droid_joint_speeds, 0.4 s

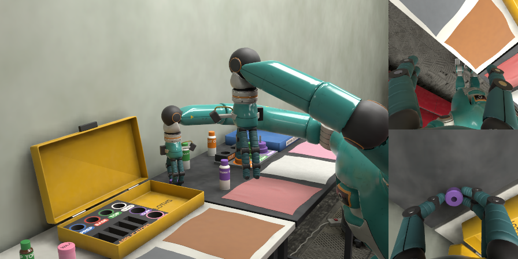R joints 118 64 -73 63 -86 96 99, 655 -303 22, 1 0 -100, -29 96 0, 29, tips 0 -23 145, 12 23 146, -12 22 146. L joints 159 71 -93 86 -58 107 -40, 502 208 246, 0 0 -100, 0 -100 0, 126, tips 0 75 145, 12 -74 147, -12 -74 147. Torso joints 305. Base. Camera 708 1255 597, -8 -97 -24, -100 9 -3

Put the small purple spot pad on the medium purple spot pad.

[0.21, 0.06, 0.05, -0.04, 0.04, 0.26, -0.04, 0.91, 0.000, 0.004, -0.002, 0.000, -0.006, 0.000, 0.000, -0.006, -0.001, 0.00, 0.00, 0.00, 0.00, 0.00, 0.00, 0.00, 0.00, 0.000, 0.000, 0.000, 0.000, 0.000, 0.000, 0.000, 0.000, 0.000, 0.000, 0.000, 0.000, 0.000]
